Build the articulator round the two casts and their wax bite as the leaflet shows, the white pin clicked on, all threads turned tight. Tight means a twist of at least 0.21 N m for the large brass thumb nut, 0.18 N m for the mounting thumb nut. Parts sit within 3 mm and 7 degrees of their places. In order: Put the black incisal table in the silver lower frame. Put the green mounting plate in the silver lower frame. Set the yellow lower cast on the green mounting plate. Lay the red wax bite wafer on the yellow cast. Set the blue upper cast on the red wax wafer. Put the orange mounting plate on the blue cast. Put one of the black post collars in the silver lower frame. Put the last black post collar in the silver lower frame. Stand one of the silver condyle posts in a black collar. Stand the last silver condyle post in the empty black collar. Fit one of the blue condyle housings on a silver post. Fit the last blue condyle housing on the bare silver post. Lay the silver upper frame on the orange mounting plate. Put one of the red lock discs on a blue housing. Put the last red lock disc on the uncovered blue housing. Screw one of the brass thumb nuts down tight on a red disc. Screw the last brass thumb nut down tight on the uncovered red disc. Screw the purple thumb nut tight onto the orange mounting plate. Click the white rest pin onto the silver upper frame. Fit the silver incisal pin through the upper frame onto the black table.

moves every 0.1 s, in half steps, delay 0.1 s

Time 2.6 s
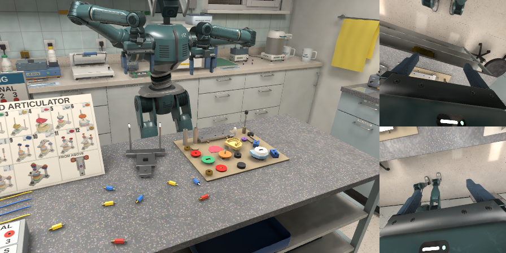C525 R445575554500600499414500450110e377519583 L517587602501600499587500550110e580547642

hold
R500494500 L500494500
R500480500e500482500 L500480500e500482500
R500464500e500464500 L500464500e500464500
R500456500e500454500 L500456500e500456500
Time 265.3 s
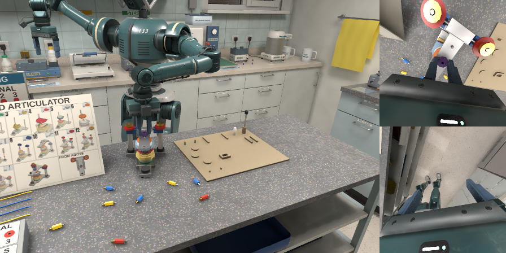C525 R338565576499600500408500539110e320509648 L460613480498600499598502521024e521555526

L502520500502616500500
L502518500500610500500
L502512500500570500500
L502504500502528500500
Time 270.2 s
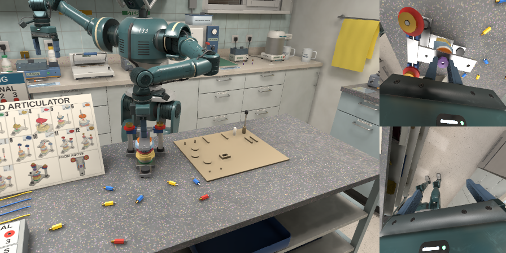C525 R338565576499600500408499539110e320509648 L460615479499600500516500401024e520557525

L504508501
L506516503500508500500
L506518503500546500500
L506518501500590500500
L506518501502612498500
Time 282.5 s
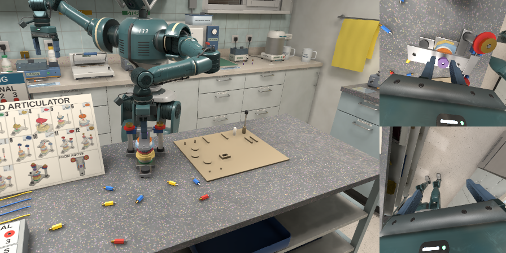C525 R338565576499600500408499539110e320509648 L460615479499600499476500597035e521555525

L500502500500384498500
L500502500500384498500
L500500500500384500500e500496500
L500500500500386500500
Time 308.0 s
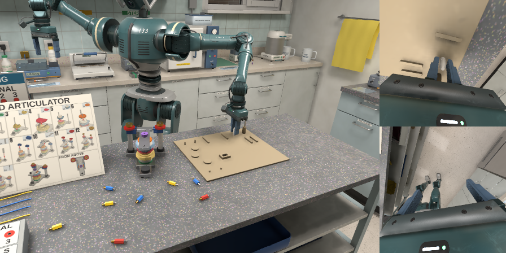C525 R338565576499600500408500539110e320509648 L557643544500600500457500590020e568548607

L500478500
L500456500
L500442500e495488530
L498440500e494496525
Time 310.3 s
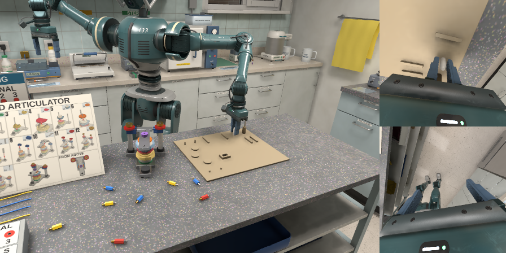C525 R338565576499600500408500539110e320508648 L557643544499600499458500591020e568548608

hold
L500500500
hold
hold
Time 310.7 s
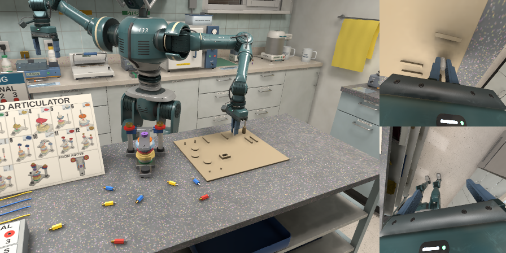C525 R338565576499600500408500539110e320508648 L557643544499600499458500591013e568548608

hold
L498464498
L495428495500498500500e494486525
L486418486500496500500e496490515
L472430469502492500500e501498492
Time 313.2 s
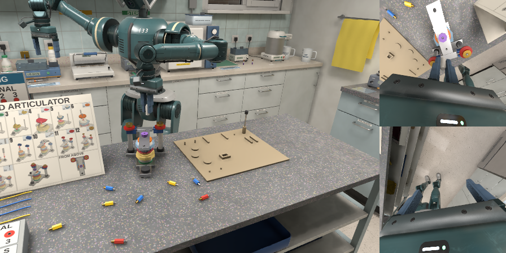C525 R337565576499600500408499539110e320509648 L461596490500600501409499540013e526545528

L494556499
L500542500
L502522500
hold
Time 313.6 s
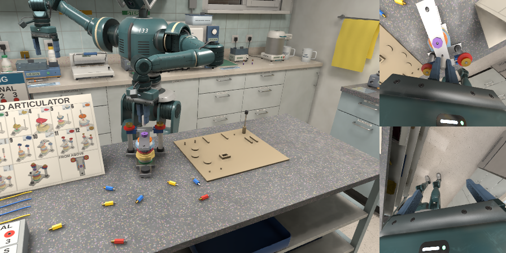C525 R338565576499600500408499539110e320509648 L459607489500600502408499539013e524549527

hold
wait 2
L500502502
L500506502
L500510502498500502500
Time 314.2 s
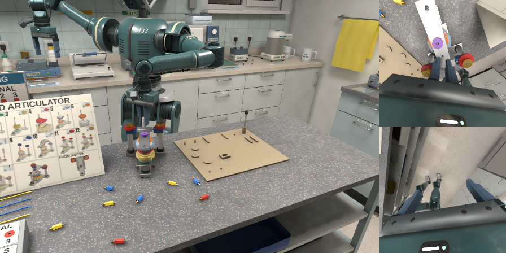C525 R338565576499600500408500539110e320509648 L459608489500600501408499539013e524550527

L500512502
L500512502
L500510500
L500510500
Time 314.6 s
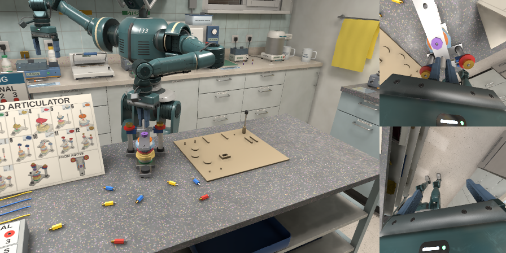C525 R338565576499600500408500539110e320509648 L459610490499600501408499539013e525551527

L500510500
L500512500
L500512500
L500514500
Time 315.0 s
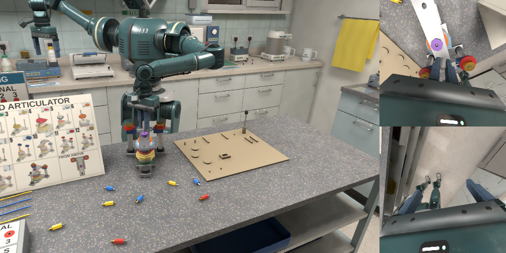C525 R338565576499600500408500539110e320509648 L459612490499600500408499539013e525551527

L500516500
L500520500
L500522500
L500522500
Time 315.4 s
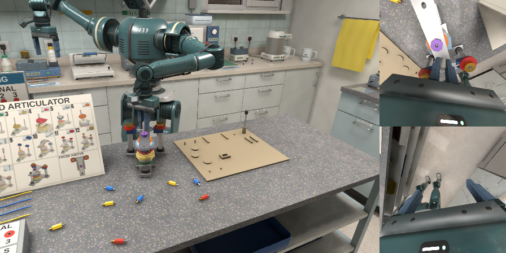C525 R338565576499600500408500539110e320509648 L459613490499600500408499539013e525552527

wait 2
L500510500
L500504500
L500500500
L500496500
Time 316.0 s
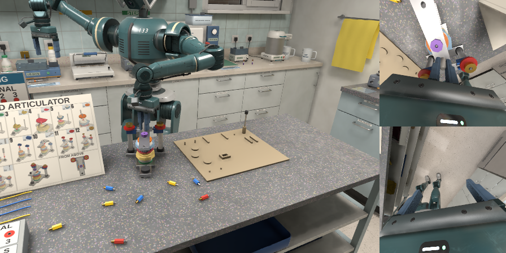C525 R338565576499600500408500539110e320509648 L459614490499600500408499539013e524552527

hold
hold
hold
hold
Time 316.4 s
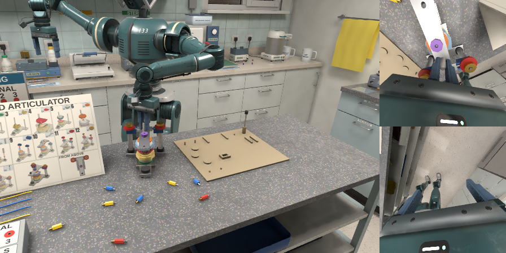C525 R338565576499600500408500539110e320509648 L459613490499600501408499539013e525552527

hold
L500500502
L500502502500500500512
hold
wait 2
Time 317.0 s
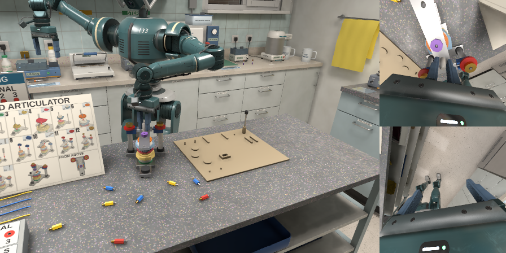C525 R338565576499600500408499539110e320509648 L459614490499600501408499539023e525552527

hold
hold
L500464498
L500428498
L506412503e507462505
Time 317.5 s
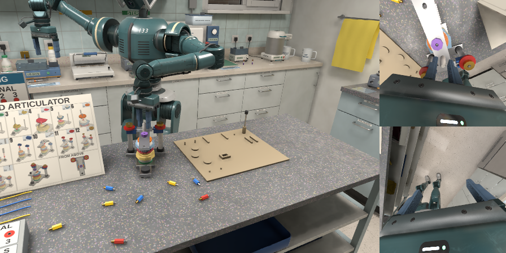C525 R338565576499600500408499539110e320509648 L459608489499600501408499539025e525551527

L515424508500500500506
L532444517
L552466528
L580488543500502498500
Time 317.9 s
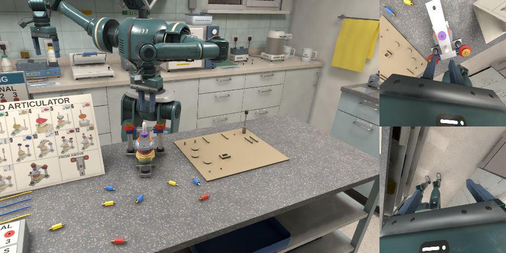C525 R337565576499600500408500539110e320509648 L465594493499600500408499539031e532545531

L601500556
L610508562502502500500
L613508564502502500500
L613508564
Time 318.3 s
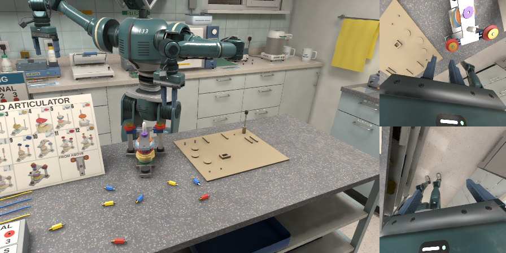C525 R338565576499600500408500539110e320509648 L485594504499600500408499540031e546546542

L613508564500504498500
L613508564
L614508562
L614508562502502500500
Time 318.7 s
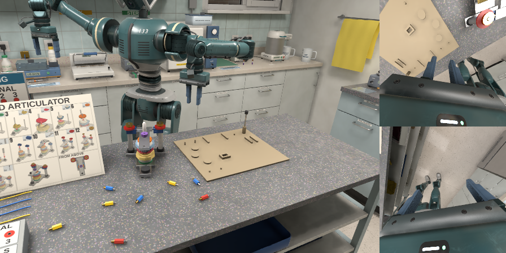C525 R338565576499600500408500539110e320509648 L509596517499600500409500542031e562549566

L614508562502504500500e527516628
L613508564e514520628
L613508564500502498500e503518622
L612506562500502498500e495508613
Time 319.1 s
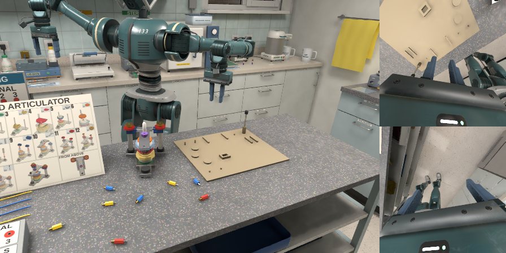C525 R338565576499600500408500539110e320509648 L533598530499600500410499544031e569552593

L612508562500502498500e488508605
L608506561500502498500e482508590
L603508556500502498500e480504574
L586518548e483500556
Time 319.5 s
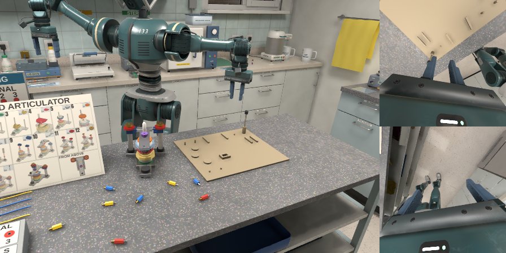C525 R338565576499600500408500539110e320509649 L556600543500600500411500545031e566554616

L565530536500502498500e486506536
L541546523e490510523
L522558512e494510511
L509554505e497508504
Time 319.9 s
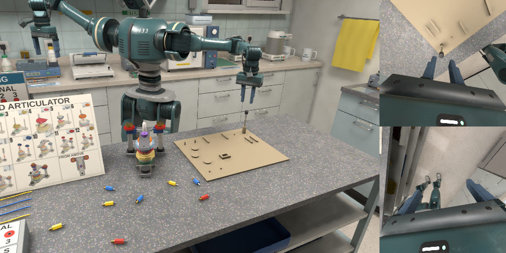C525 R338565576499600500408500539110e320509648 L569608550500600500411500546031e563555625

L504540503500500500500e498512500
L500520500e500504500
hold
L500500500
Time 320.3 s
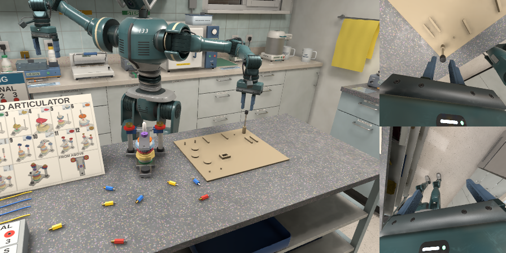C525 R338565576499600500408500539110e320509648 L570615550500600500411500546031e563557626

hold
hold
L498516500
L498532500
L500534500
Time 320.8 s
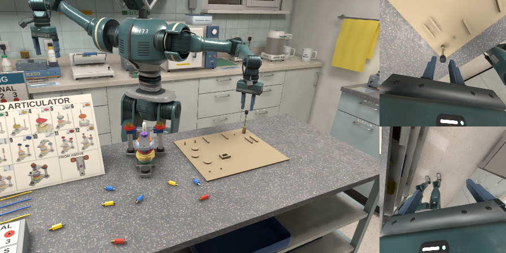C525 R338565576499600500408500539110e320509648 L569616550500600500411500546031e563557626

L500528500e498512498
L500516500
L500506500
hold
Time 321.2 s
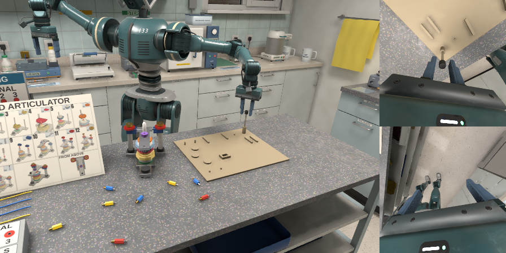C525 R338565576499600500408500539110e320509648 L569622550500600500411500546031e563559625

hold
L500500500500500500469
hold
hold
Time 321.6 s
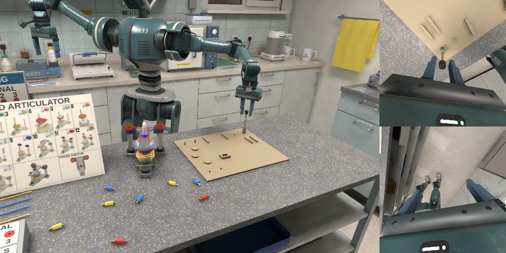C525 R338565576499600500408500539110e320509648 L569622550500600500411500546025e563559625

hold
hold
hold
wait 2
L500460500
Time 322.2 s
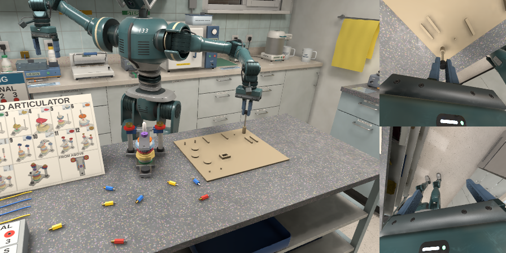C525 R338565576499600500408500539110e320509648 L569622550500600500411500546014e563559625

L500422498e502482500
L495404495e503484494
L487406490e506484485
L471424475502502500500
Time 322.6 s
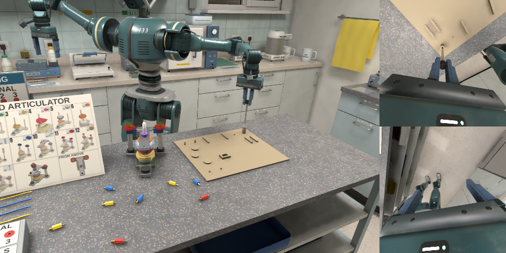C525 R338565576499600500408499539110e320508648 L569606550500600499411500546014e563556625

L454446460e519468458
L431464439500504500500e522460437
L409474423e521476414
L400476416500504502500e520490396
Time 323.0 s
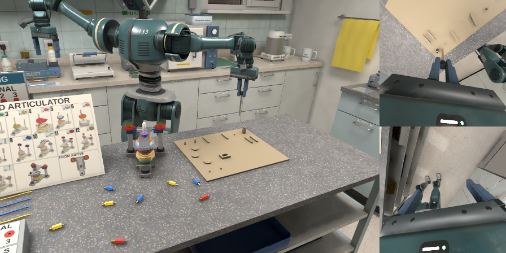C525 R338565576499600500408499539110e320510648 L557595540500600500412500548014e566550617

L400480418500506502500e512498384
L400478416500506500500
L400476416500504500500
L400478416500504502500
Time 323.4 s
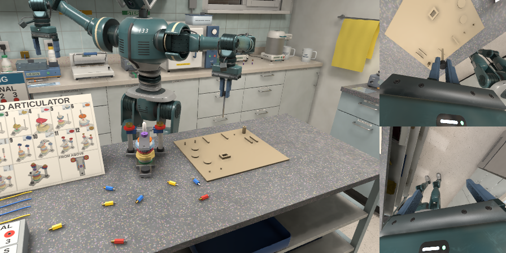C525 R338565576499600500408499539110e320509648 L533589520500600501414500551014e568548585

L400478416498506502500
L398478417
L398478417498504500500
L400478416500504500500
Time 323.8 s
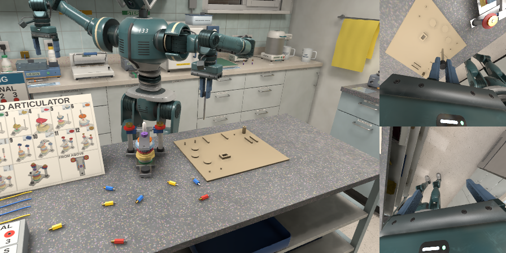C525 R338565576499600500408499539110e320509648 L514585505500600500415499553014e562548565

Re500500502 L400478416500506500500e424490393
L398478415498506500500e414482402
L398476415
L400478418498504500500
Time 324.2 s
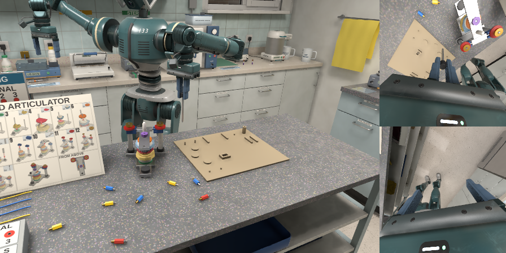C525 R338565576499600500408499539110e320509648 L492580487500600501418500557014e546546542

L402478416498506502500
L409478421498506502500
L418484430498504500500
L436500445498504500500
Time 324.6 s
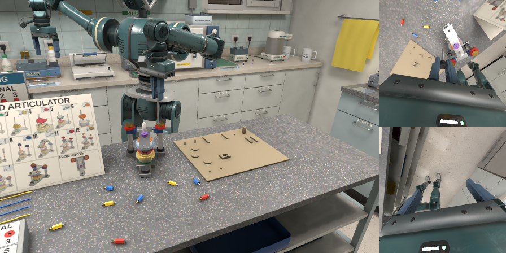C525 R338565576499600500408499539110e320509648 L472575471499600501419499559014e523543526

L452518458
L474542474
L488560486
L497558495
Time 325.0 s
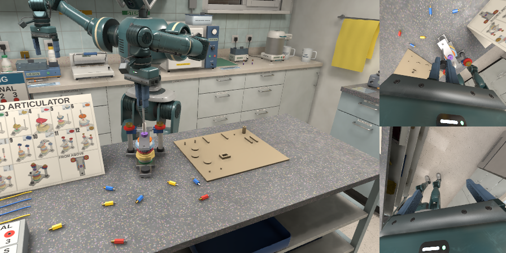C525 R338565576499600500408499539110e320509648 L462581463500600500420500560014e508542521

L500544498
L502522500
hold
hold
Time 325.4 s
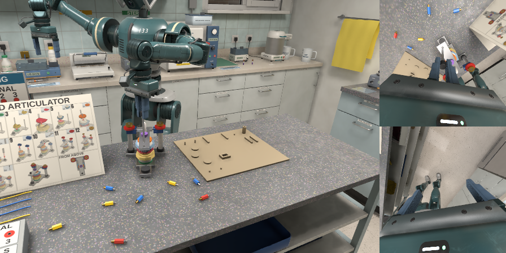C525 R338565576499600500408500539110e320509648 L462589463499600500420500560014e509547521

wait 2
L500502500
L500506498
L500508498
L500510498500500498500
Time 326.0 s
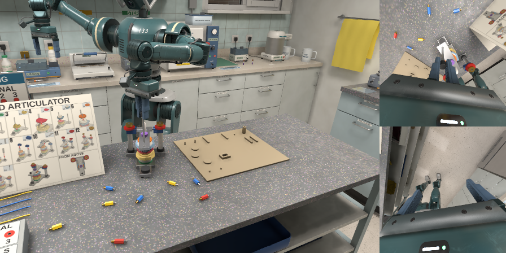C525 R338565576499600500408500539110e320509648 L462590463499600500420499560014e509547521

L498510500
L498510500
L500510500
L500510500
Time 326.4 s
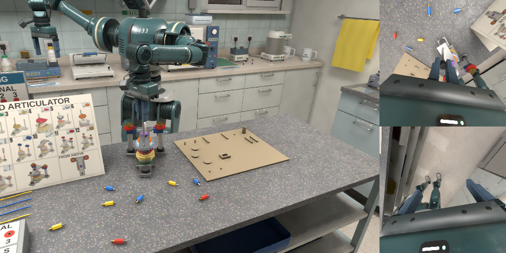C525 R338565576499600500408500539110e320509648 L462592462500600500420500560014e508548521

L500508500
L500508500
L500508500
hold
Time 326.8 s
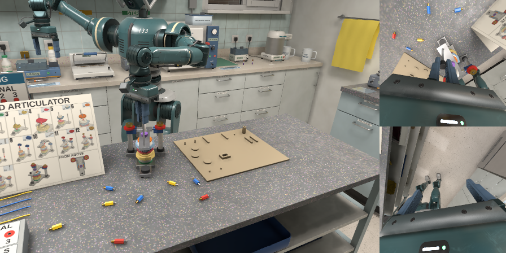C525 R338565576499600500408500539110e320509648 L462593462500600500420500560014e508548521

hold
hold
L500530500
L500562500
L502580500
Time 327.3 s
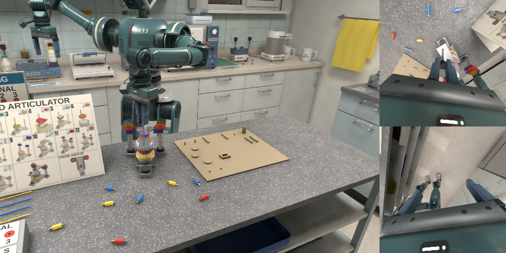C525 R338565576499600500408500539110e320509648 L462598462500600500420500560014e509551521

L502578500
L502566502
L500548500500502500500
L500526500
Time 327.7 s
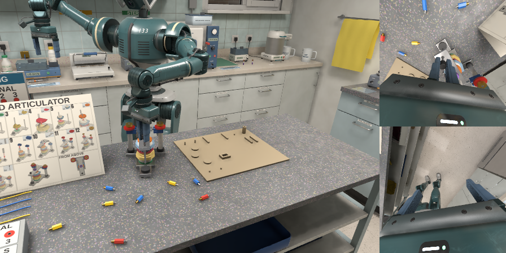C525 R338565576499600500408500539110e320509648 L462612462500600500420500560014e509557522

hold
hold
L500500500500500500513
hold
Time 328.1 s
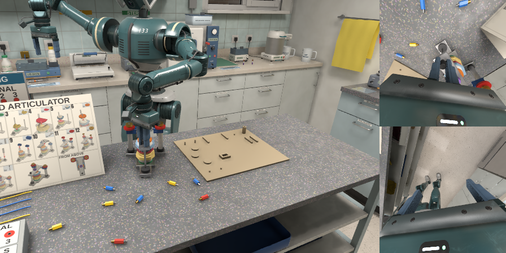C525 R338565576499600500408500539110e320509648 L462615462500600500421500561014e509558522

hold
hold
hold
hold
L500462500
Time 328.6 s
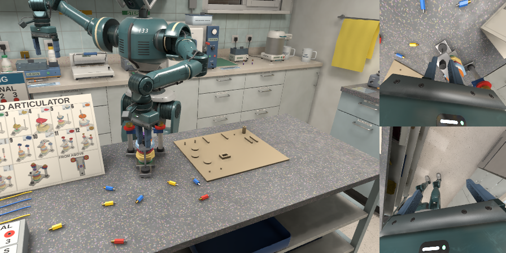C525 R338565576499600500408500539110e320509648 L462615462500600500421500561027e508558522

L498428502
L496418512
L495432530500498500540
L491452557500498500540
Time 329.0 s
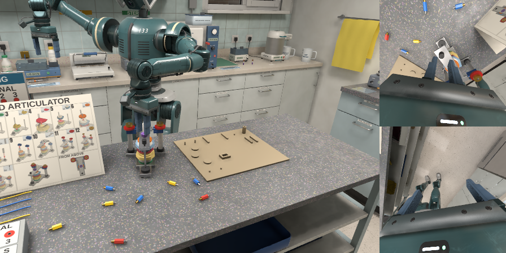C525 R338565576499600500408500539110e320509648 L462600465500600500420500561031e511552522

L485470583502500500539e550486516
L481484608
L477490624
L476492630
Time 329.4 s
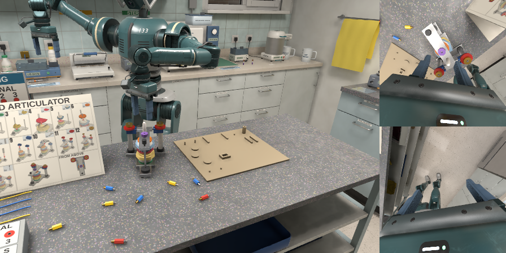C525 R338565576499600500408500539110e320509648 L458596486500600500420500561067e522550526

L477492632
L478492628502500500500
L479494622
L479494608
